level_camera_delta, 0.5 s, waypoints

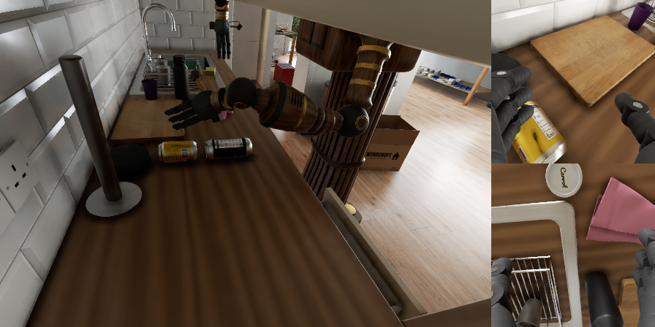R -102 260 1331, 0 100 0, 23 0 -97, 126, tips 0 -75 145, 23 74 147, 0 74 147, -23 74 147. L -167 321 720, -74 47 48, 50 -9 86, 88, tips 0 55 146, 23 -51 147, 0 -51 147, -23 -51 147. Camera 1374, 4 57 82, 100 -7 0

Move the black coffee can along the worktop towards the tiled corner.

R500500500500500500500 L597540503488437480504t500501499i500497500m500497500r500497500
